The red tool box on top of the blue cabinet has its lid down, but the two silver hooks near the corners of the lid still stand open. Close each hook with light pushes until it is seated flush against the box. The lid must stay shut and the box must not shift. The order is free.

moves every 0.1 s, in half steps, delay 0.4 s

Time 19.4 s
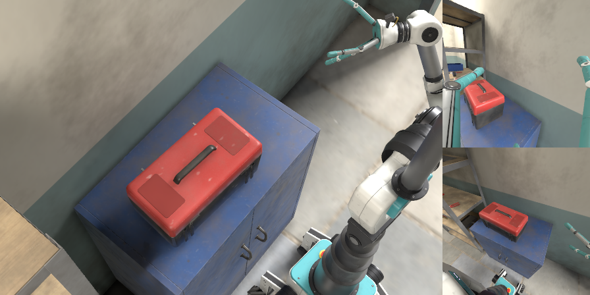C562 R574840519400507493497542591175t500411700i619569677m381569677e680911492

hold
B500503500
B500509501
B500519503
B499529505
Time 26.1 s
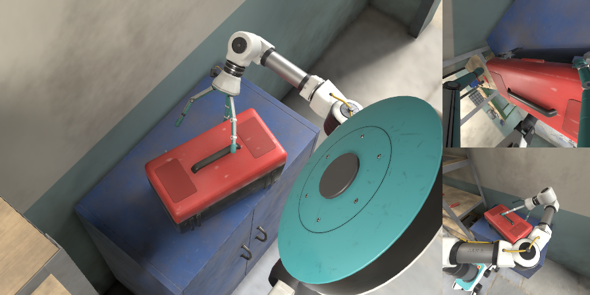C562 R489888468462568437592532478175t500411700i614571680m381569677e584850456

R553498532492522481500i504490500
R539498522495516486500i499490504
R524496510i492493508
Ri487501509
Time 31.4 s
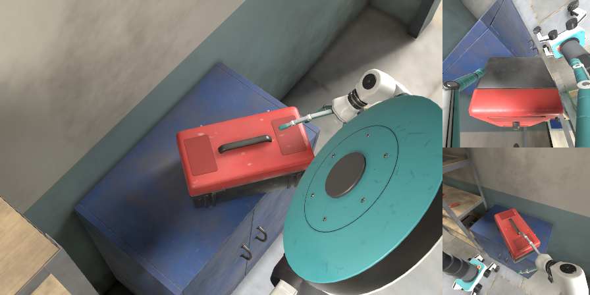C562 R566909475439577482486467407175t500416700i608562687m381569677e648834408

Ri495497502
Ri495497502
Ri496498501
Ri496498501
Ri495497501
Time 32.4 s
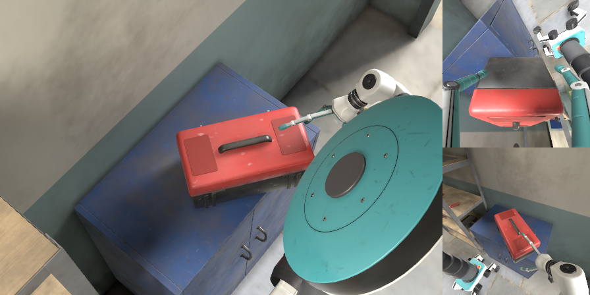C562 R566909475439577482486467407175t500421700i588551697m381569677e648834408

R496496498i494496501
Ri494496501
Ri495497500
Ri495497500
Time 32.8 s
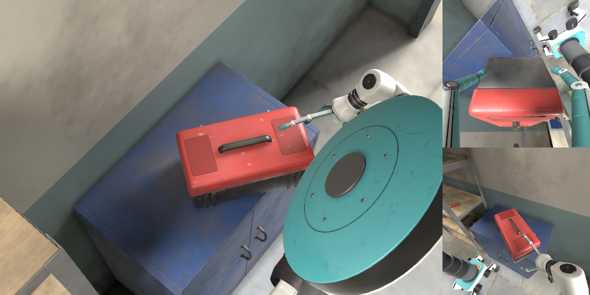C562 R566909475439577482486467407175t500421700i581547699m381569677e648834408

R499498498i495497500
Ri496498500
hold
R496498498
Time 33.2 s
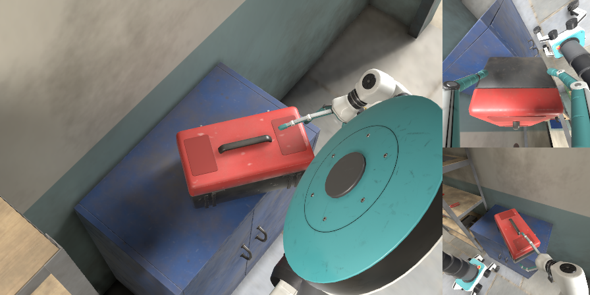C562 R566909475439577482486467407175t500421700i574543700m381569677e648834408

R486498497501504502500
R475498495504506502500
R469498494
R471498493
R473498496
R475498502500496500500
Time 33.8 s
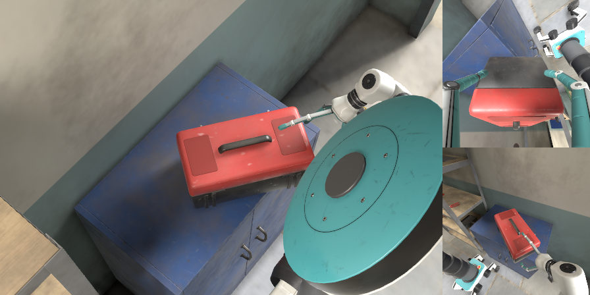C562 R566909475439577482486467407175t500421700i568540700m381569677e648834408

R473498506500494500500
R466498511500490500500e478514539
R457498512500488500500
R449496513500484500500t500501500i499499500
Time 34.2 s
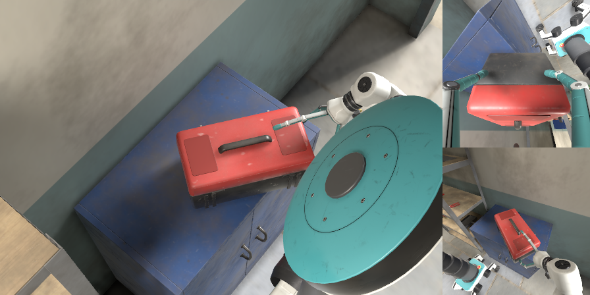C562 R562909475438577484484468407175t500421700i568540700m381569677e648834408

R440496514500482500500t500502500i498499500
R434496513501480502500t500504500
R431496513501478502500t500506500i497500500
R432496510501478502500t500507501i497501500
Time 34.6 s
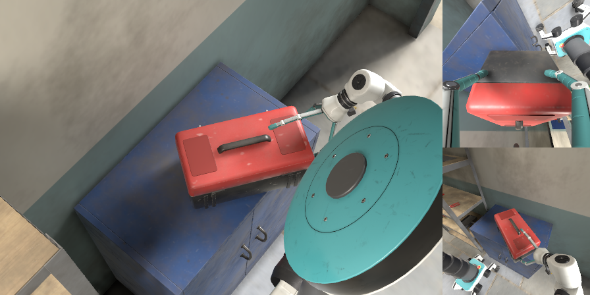C562 R558909476438577482488468406175t500421700i569539699m381569677e646835412

R431496508500478500500t500508502i498502501
R432496507500478500500t500508502i501501500
R431496506501478502500t500506503i502500500
R432496503501478502500t500504502
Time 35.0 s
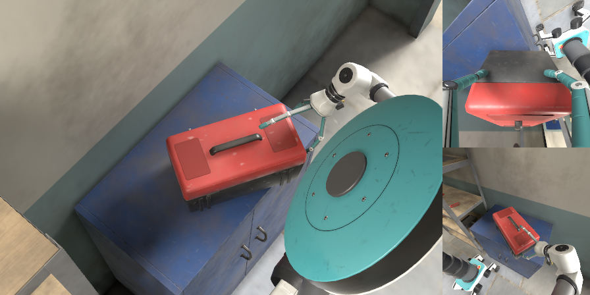C562 R550909479440577477496468405175t500420699i568539699m381569677e640836420

R431496501501478502500t500500502
R432496500501478502500t500497500
R434496499498480501500t500495498
R437498497498480501500t500496496
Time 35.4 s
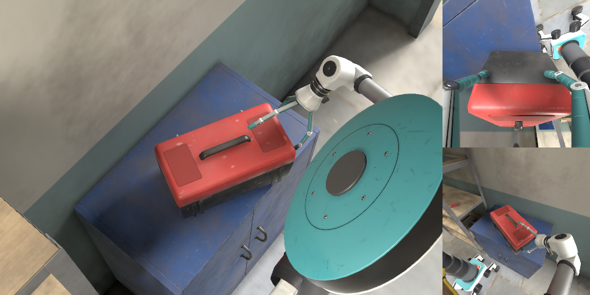C562 R541909481443577471505468405175t500425700i567540700m381569677e633837429

R444498497498482501500t500496496
R455496494501484502500t500500497
R469496494t500506501
Rt500511504
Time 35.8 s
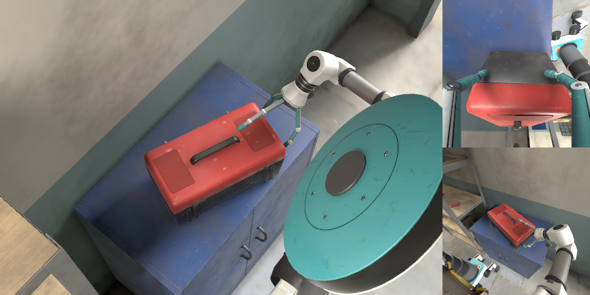C562 R531909481446577466515468406175t500420700i567540700m381569677e626838436

Rt500505504
Rt500504504
Rt500505504
R498496494t500506503
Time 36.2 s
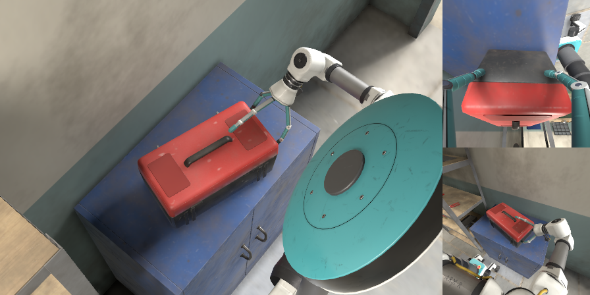C562 R524909481449577462521468408175t500416696i568539699m381569677e620839441

Rt500509502
Rt500506500
Rt500500498
Rt500496496
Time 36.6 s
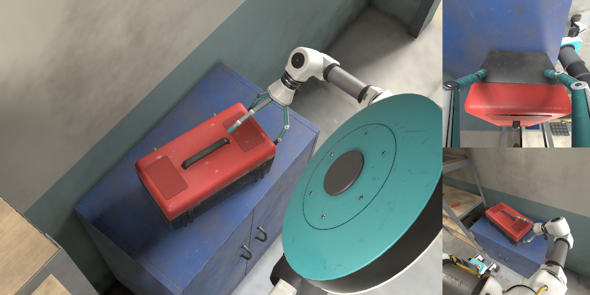C562 R523909481449577461523469408175t500420700i568539700m381569677e619839441

Rt500496496
R493498497500498500500t500496497
R486498497500496500500t500499500
R474498498500494500500t500502502
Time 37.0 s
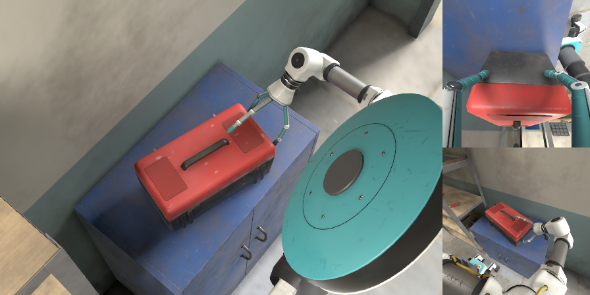C562 R523909481449577461523469408175t500423701i568539700m381569677e619839441

R464498498500492500500t500504503
R456496496500490500500t500505504
R449498493500488500500t500506504
R449498493498488501500t500508504
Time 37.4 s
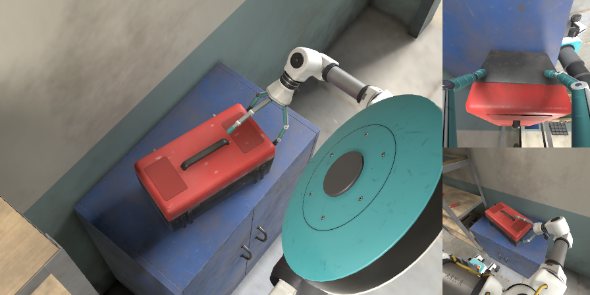C562 R522909481449577461524468408175t500418697i568539700m381569677e618839442

R452498494498488501500t500509502
R459498494498490501500t500507500
R467496494498490501500t500499497
R476496492t500496496
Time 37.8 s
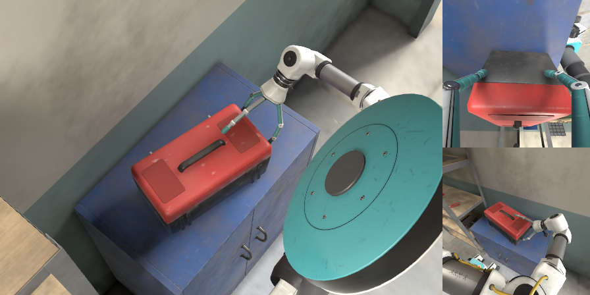C562 R518909481451577459526469409175t500420701i568539700m381569677e614840445

Rt500495496
R503478508501494502500t500495497
R525454529503490505500t500496499
R533428541506484508500t500499502e486486507
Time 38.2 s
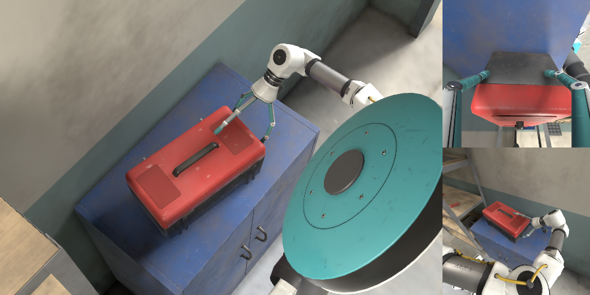C562 R512909481453577457530468410175t500425701i568539700m381569677e608840448

R528414541509476513500t500502503
R515414533511470517500t500504502
R505426525514464520500t500503501
R498440518513462523500
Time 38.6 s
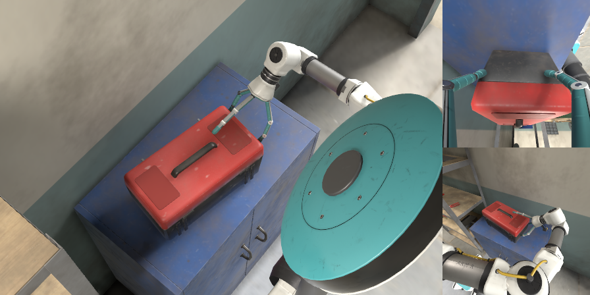C562 R511907482453576455533469411175t500418696i568539700m381569677e606840449

R493452512513462523500
R489468502514464524500
R486482493514464524500
R483494485514464524500
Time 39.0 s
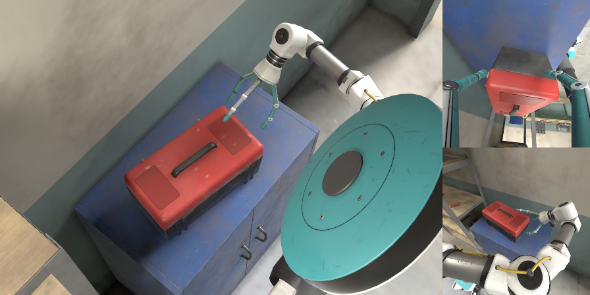C562 R515895488454575453548476415175t500421699i568539700m381569677e603838450

R479500480514464524500
R479502480512468521500
R483502482508476516500
R489500488505484511500
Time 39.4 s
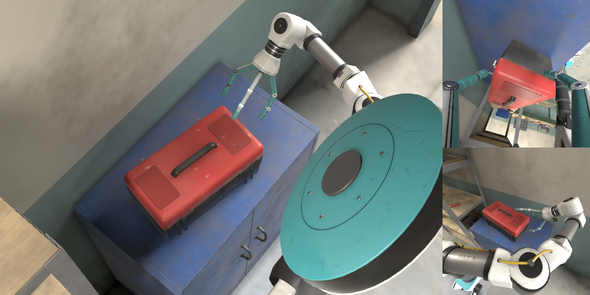C562 R513889490454573449566489425175t500421699i568539700m381569677e599838452

R494500492503492505500
hold
hold
hold
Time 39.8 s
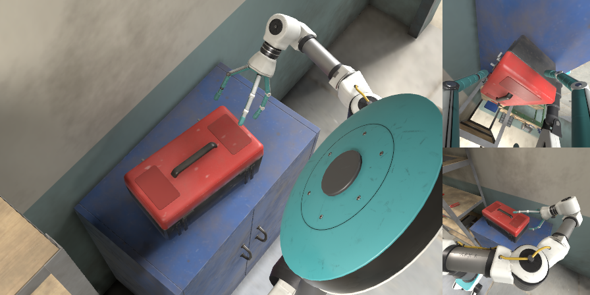C562 R510889487455571446578502438175t500421699i568539700m381569677e596839453

hold
hold
R502496496
R503496493
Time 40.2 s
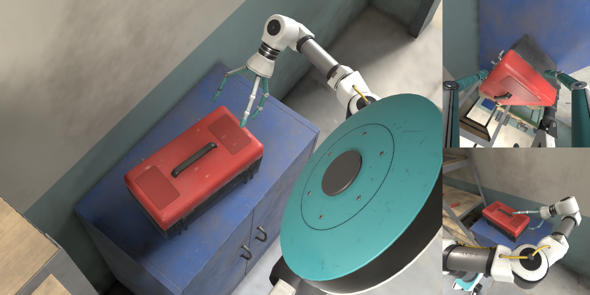C562 R510890487456571445581505441175t500421699i568539700m381569677e596839453

hold
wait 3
Rt500495501i503501502
Ri512506498
Rt500494500i517509495
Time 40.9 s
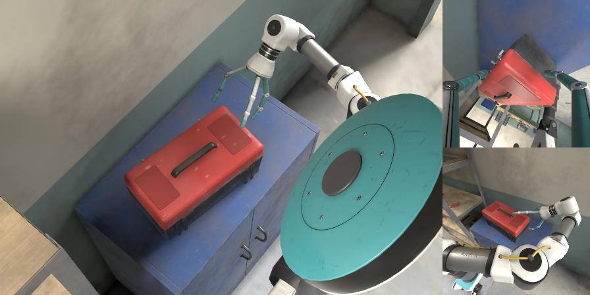C562 R510889486456571445580505441175t500421699i568539700m381569677e596839453

Rt500493499i517510494
Ri516510493
Ri516510492
Ri515509492
Ri511506494
Ri508504496
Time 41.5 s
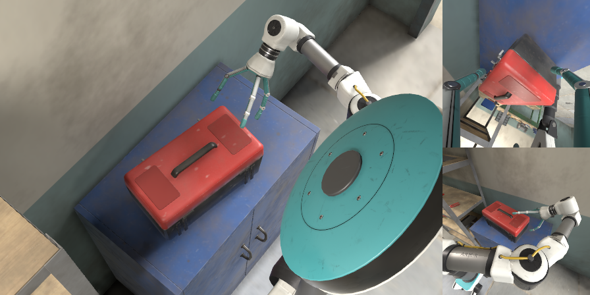C562 R510889486456571445580505441175t500414700i584548696m381569677e596839453

Ri506503497
Ri505503498
Ri505503498
Ri505503497
